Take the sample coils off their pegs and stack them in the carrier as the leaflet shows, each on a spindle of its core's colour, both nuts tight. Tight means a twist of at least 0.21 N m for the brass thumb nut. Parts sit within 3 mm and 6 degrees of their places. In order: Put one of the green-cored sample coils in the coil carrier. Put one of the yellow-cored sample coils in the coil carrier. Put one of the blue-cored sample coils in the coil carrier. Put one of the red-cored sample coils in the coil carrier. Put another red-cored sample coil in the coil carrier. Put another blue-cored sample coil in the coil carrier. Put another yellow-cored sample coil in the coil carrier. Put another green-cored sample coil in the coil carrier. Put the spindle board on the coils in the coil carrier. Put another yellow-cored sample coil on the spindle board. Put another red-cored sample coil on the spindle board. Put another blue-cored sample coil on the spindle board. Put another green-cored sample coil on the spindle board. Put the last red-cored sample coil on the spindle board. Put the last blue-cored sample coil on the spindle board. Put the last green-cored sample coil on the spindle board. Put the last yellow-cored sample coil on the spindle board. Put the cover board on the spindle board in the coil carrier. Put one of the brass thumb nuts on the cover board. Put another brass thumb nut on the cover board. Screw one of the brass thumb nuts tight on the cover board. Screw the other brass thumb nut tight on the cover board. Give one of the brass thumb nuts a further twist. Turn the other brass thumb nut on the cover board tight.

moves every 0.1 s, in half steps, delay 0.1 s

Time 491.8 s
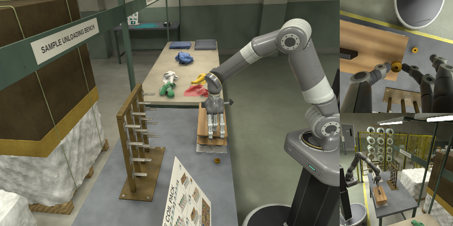C530 R552678526499600499504499400025t500474675i530595676m500523677r470595676e612550474

R498506499498500499500
R500510500
R500510500
R500510500
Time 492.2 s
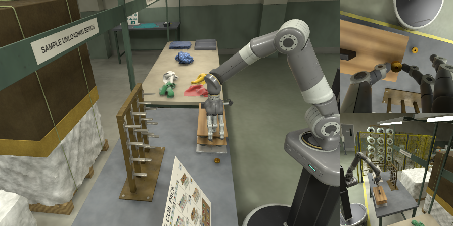C530 R552680526500600498504498400025t500474675i530595676m500523677r470595676e611551474

R500510500
R502512501
R502510501
R500506500
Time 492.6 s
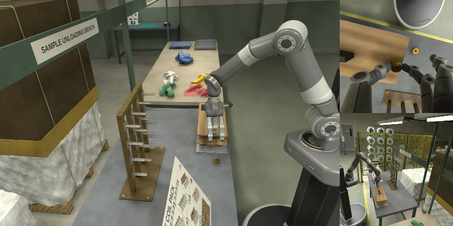C530 R552683526500600498504498400025t500474675i530595676m500523677r470595676e609552475

hold
R501502498
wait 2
R501502498500544500500
R501502498500590500500
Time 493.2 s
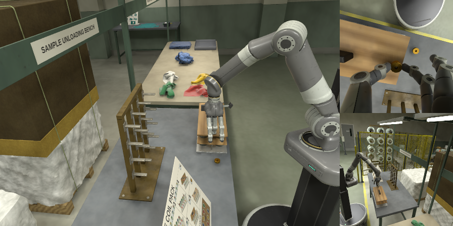C530 R552683526500600499504499400025t500474675i530595676m500523677r470595676e609552475

R501502498500604500500e481508468
R501502498500604500500
R501502498500604500500
R501502498500604500500
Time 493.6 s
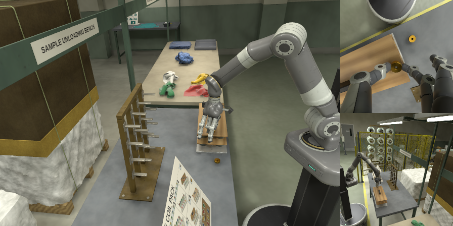C530 R552683526499600499436498423025t500474675i530595676m500523677r470595676e606553469

R499502497498604499500
R499502497498604499500e470520459
R499502497500604500500
R499502497500604500500
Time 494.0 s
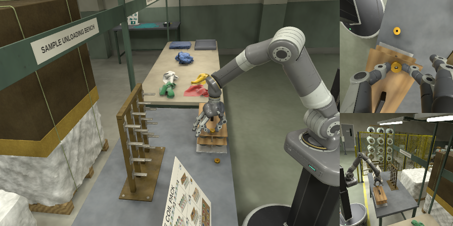C530 R552683526498600500402498482025t500474675i530595676m500523677r470595676e601556462

R499502497500604500500
R499502497500604500500e464536452
R499502497500602500500
R496502498500596500500
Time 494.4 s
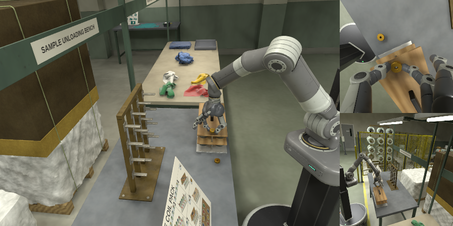C530 R552683526499600501419498559025t500474675i530595676m500523677r470595676e594562452

R498502499498560499500
hold
R498502499500502500500
hold
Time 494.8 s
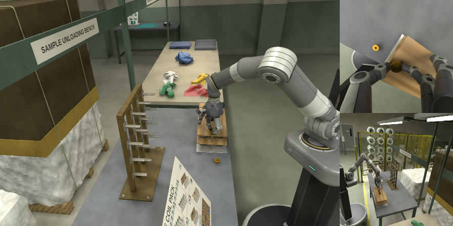C530 R552683526500600501463499593025t500474675i530595676m500523677r470595676e590567446

hold
R499504497t500509497m500485495
Rt500503499m500495498
Rt500499500m500501500
R498498499t500498500m500502500
R497484501t500496500m500503500
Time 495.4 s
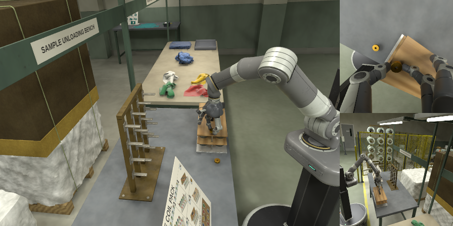C530 R552683526499600502463498593027t500474675i530595676m500524677r470595676e590568446

R496468498500496500500t500496500m500503500
R492462479500480500500t500490500i500514493m500509500r500515492
R488470453498458499500t500492501i500517491r500519489e538472484
R489504425499434497500i500517490r500519489
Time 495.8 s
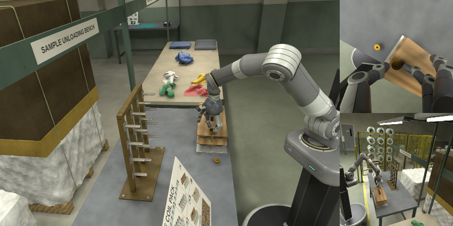C530 R551679525499600502460498592034t500470675i530595676m500528678r470595676e594564445

R494542408499416497500i500516489r500516489
R510572417498408499500i500513490r500511491
R527588438500412500500i500510492r500507494
R532590466500430500500r500505496e489502521
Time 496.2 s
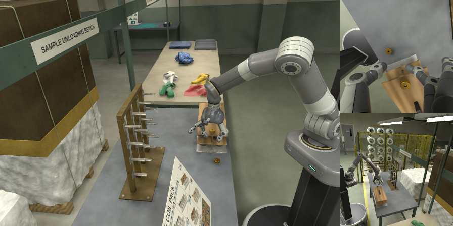C530 R550685506500600500413500550048t500463676i530619662m500535678r470620661e601559444

R529582489498454499500e472514525
R518564499498478499500e471516522
R508542501499492502500r500501499e479514513
R504520500e489506506
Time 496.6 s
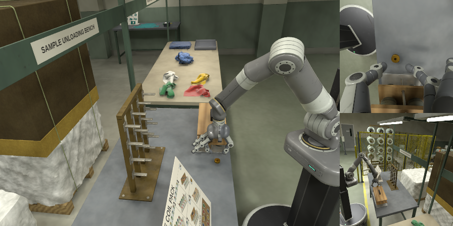C530 R556703502501600500401501514048t500463676i530624658m500535678r470624657e596561449

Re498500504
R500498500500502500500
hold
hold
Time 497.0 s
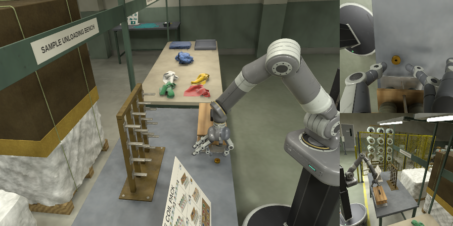C530 R556706502500600500401500513048t500463676i530624657m500535678r470625657e595562449

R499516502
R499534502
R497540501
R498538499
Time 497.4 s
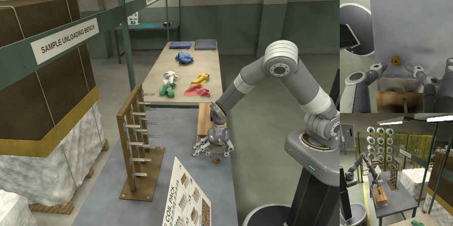C530 R556708502500600500401500513048t500463676i530624657m500535678r470625657e592564450

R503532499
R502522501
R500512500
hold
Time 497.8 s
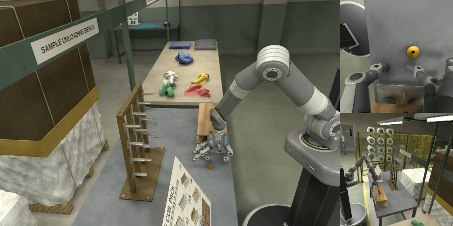C530 R556716502500600500401500513048t500463676i530624657m500535678r470625657e588568452

hold
hold
R500482500
R498468499
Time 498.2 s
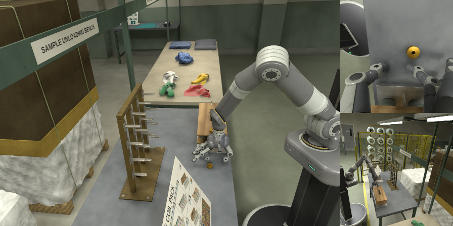C530 R556717502500600500401500513048t500463676i530624657m500535678r470625657e588568452

R494466493
R483474484
R468486473
R457496464
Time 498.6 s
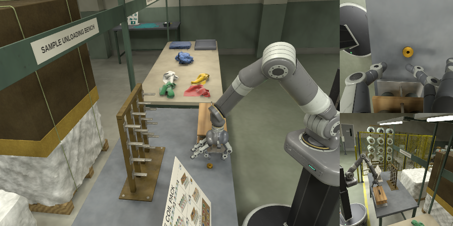C530 R553710499500600500401500513048t500463676i530624657m500535678r470625657e592565450

R457504464e489518469
R467510470e489518476
R483518484e485516489
R493526495e484516502
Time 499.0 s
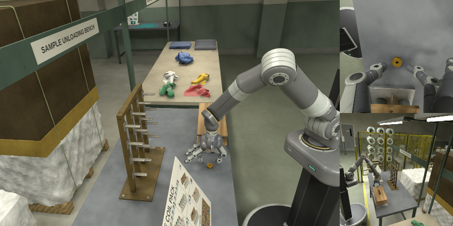C530 R545711493500600500401500513048t500463676i530624657m500535678r470625657e590568444

R498528499e484514506
R500522500e489510506
R500512500e494504504
R502504501e499502502
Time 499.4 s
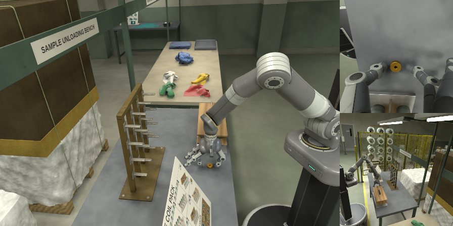C530 R544716492500600500401500513048t500463676i530624657m500535678r470625657e586571444

Re502498501
hold
Rt500504500m500497501
Rt500512500m500489501
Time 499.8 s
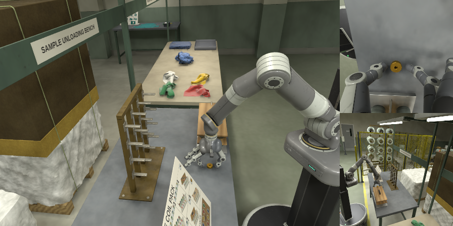C530 R545716492500600500401500513048t500463676i530624657m500535678r470625657e586572444

Rt500512500m500489500
Rt500503500m500495499
Rt500510497i500496504m500485495r500496504
Rt500513495i500493506m500480492r500493506
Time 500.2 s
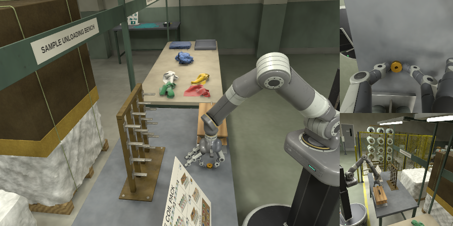C530 R545716492500600500401500513030t500472676i530624657m500525678r470625657e586572444

R500498500t500516495i500493506m500478492r500493506
R500482500t500515495i500492506r500492506
R500464500t500515495i500492506m500478492r500492506
R500440500i500492506r500492506
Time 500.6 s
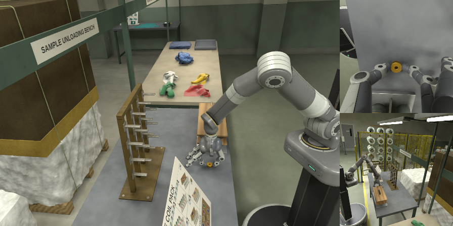C530 R544715492500600500401500513025t500475675i530617664m500523677r470617663e587571444

R499418502500498500500t500514495i500492505m500479492r500492505
R497396512500492500500i500493505r500492505e556452496
R498384525500486500500e559452506
R500392555501478498500t500513496i500496502m500480493r500493504
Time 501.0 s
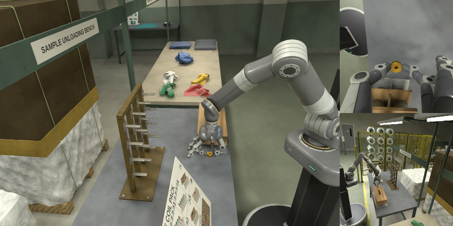C530 R544694494499600500400499509025t500475675i530607671m500523677r470606671e597562443

R505408585501472498500i500501499
R508428608499472497500r500495502
R513444617499474497500t500512496i500498501r500497501
R515454620501474498500m500481493r500497501
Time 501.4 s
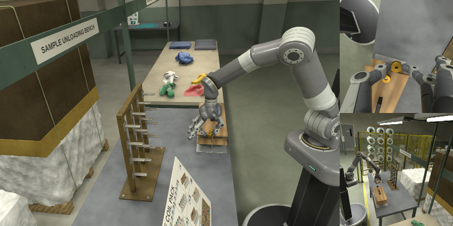C530 R546676513500600500401500489025t500475675i530606671m500523677r470599674e605554453

R517462623500476500500r500496502e485508559
R518468624500480500500e479514558
R519472626502480501500i500498501e479516563
R519474626502482501500
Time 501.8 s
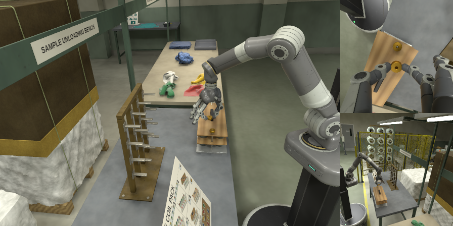C530 R550668540500600499404500471025t500475675i530602673m500523677r470595676e603555466

R520478624502482501500
R522482625502484501500i500498501
R521484627502486501500
R521488627502486501500
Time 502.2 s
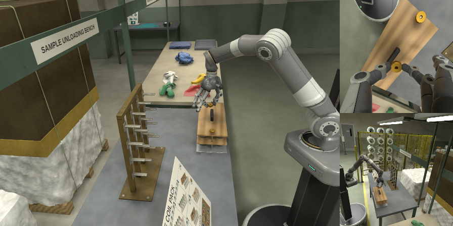C530 R555663568500600500409500459025t500475675i530600674m500523677r470595676e599561483

R523492628500486500500
R524500626502486501500e490556594
R525510624502488501500e495564592
R520526605502492501500
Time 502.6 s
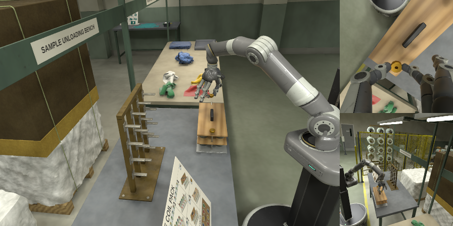C530 R560662596500600499414500449025t500475675i530600675m500523677r470595676e596572504

R516542583
R509546545
R501538513
R497520497
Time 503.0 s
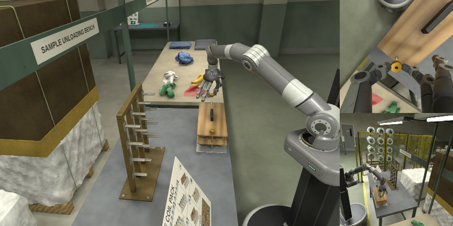C530 R564670611501600499415500447025t500475675i530599675m500523677r470595676e597585520

hold
hold
hold
hold
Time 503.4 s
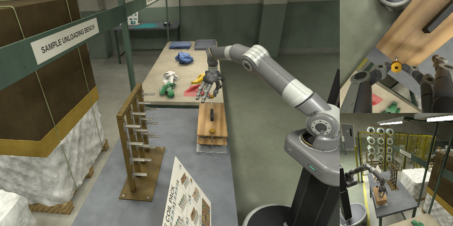C530 R563673611500600500415500447025t500475675i530599675m500523677r470595676e596585520

R500500500
R500504500
R500512500499498502500
R501518498
R503520499
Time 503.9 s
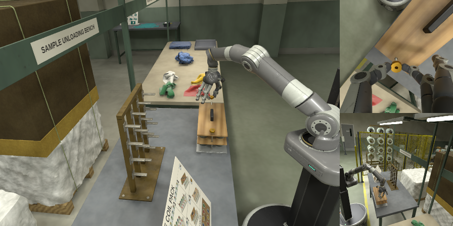C530 R563674611500600500416500446025t500475675i530599675m500523677r470595676e596585520

R502516501
R502514501499500502500
R500508500
R500504500
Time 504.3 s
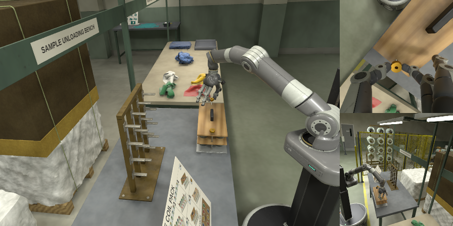C530 R564678611499600499416498446025t500475675i530599675m500523677r470595676e596586521

R500500500
hold
hold
R501500498
R501506498
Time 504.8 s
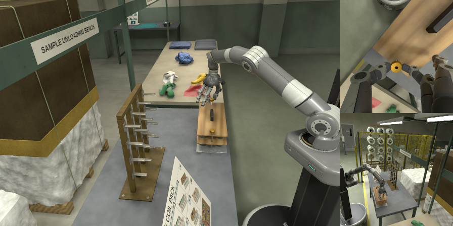C530 R564678611498600499416498446025t500475675i530599675m500523677r470595676e596586521

R500510500
R500510500
R500510500
R500510500
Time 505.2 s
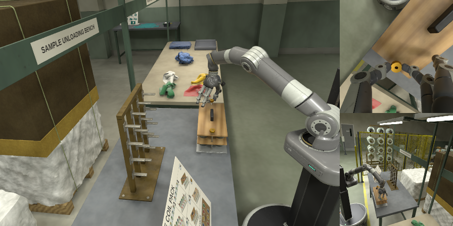C530 R564681611498600499416498446025t500475675i530599675m500523677r470595676e596587521

R500512500
R500512500
hold
R500502500
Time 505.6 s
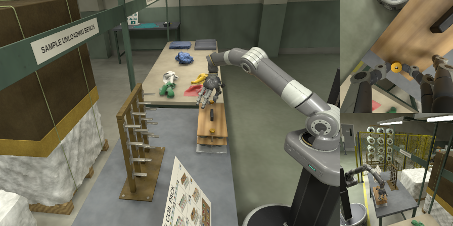C530 R564683611499600499416498446025t500475675i530599675m500523677r470595676e596588522

R500502500
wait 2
R500502500500528500500
R500502500500572500500e478514486
R500502500500598500500
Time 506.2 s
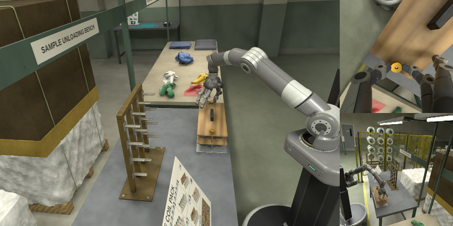C530 R564683611498600500408498460025t500475675i530599675m500523677r470595676e595588521

R500502500500606500500
R500502500500606500500
R500502500500606500500e468526484
R500502500500608500500
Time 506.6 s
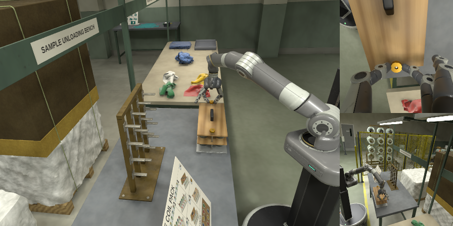C530 R564683611498600501408498539025t500475675i530599675m500523677r470595676e589592518

R500502500500606500500
R500502500500606500500
R500502500500606500500e476534490
R500502500500606500500
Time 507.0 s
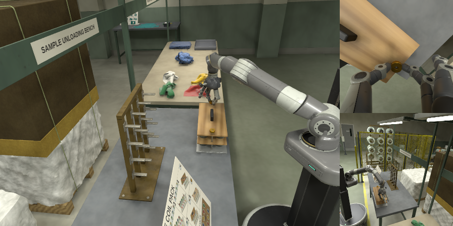C530 R564683611500600502466498594025t500475675i530599675m500523677r470595676e583597515

R500502500500606500500e477540492
R500502500500606500500
R500502500500604500500
R502502501499604502500
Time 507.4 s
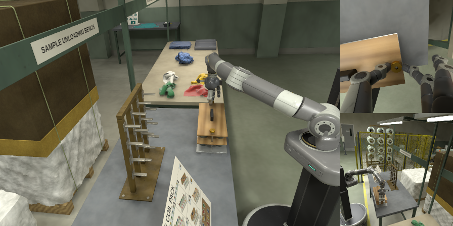C530 R563683611501600501545498589025t500475675i530599675m500523677r470595676e579606513

R502502501500606500500e487542501
R500502500500606500500
R500502500500606500500
R502502501499606502500e494540504
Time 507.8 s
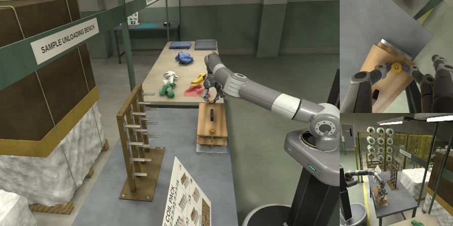C530 R564683611501600500596498528025t500475675i530599675m500523677r470595676e576614513

R500502500500606500500
R500502500500604500500
R500502500500604500500e498536506
R500502500499606502500
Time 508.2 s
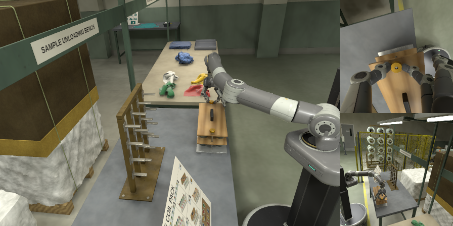C530 R564683611501600500586499450025t500475675i530599675m500523677r470595676e575622514

R500502500499604502500e499538506
R500502500500576500500
R500502500500534500500
hold
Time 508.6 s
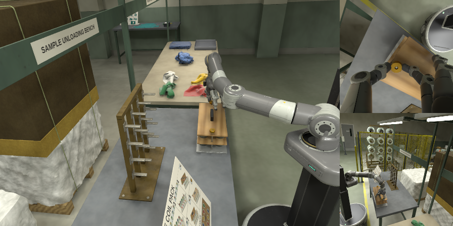C530 R564683611500600499541499409025t500475675i530599675m500523677r470595676e574629515

hold
R500504500t500508498i500499500m500486496
Rt500502499m500496499
R500502500t500499500i500501500m500501500
R500498500t500498500i500501500m500502500
R501482498t500497500m500503500
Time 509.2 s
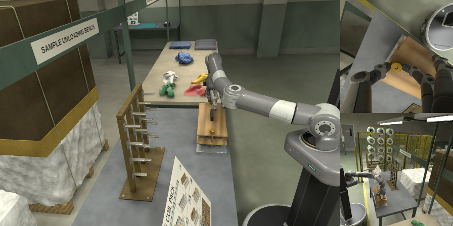C530 R564683611500600499538499407028t500473675i530600675m500525677r470595676e574629515

R502462494500496500500t500495500i500501499m500504500r500502499
R505442489500478500500t500490500i500513492m500509500r500516492
R510436482500454500500i500519488r500522487
R515446471500430500500i500519487r500520487e494440469
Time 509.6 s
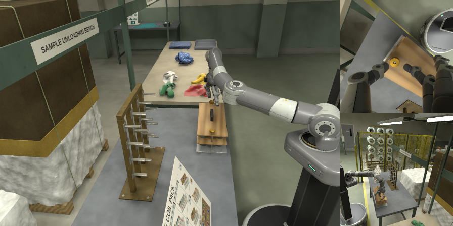C530 R564676610500600499544499410037t500469675i530603673m500529678r470600675e574624514

R518462460498412499500r500511491e491440455
R514478452498402499500i500507494r500509493e491438446
R513490449500398500500i500504496r500509492e493436445
R509500449500396500500i500503497r500507493e498438445
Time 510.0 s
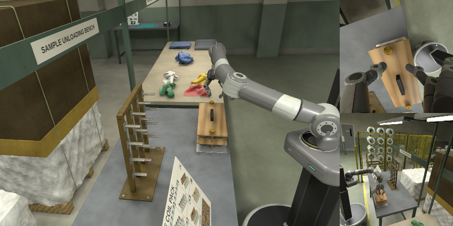C530 R568667601500600499593500463049t500462675i530622660m500535678r470618663e573610505

R503504449498394499500i500504496r500505496e503440447
R498506449499394497500r500505496e508440451
R495508452500394500500e513442455
R488508453500394500500
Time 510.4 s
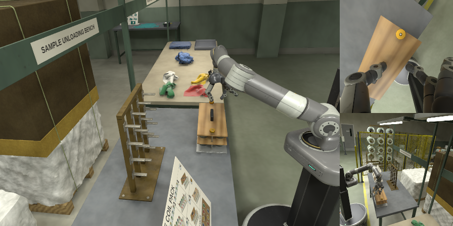C530 R568668591500600499594500534049t500462675i530621660m500535678r470621660e573596493

R482510455500394500500
R478510456500396500500
R474510454498396499500e525454474
R472506453500402500500e522462475
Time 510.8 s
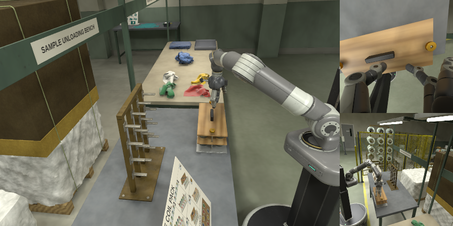C530 R565670581500600500539500592049t500462675i530621660m500535678r470625657e578583485

R472504455500414500500
R480500461500436500500
R488498468500460500500
R494498480500482500500
